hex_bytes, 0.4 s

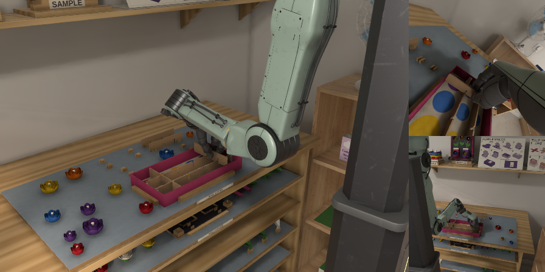R 25 585 1167, 9 99 7, 72 -11 68, 0, tips 20 48 148, 31 65 149, 8 65 149, -13 51 68. Base. Camera 1506, 0 41 91, 100 0 0

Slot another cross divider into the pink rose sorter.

8027F1883800800800FFF800800800800800800800800800800800800800800800
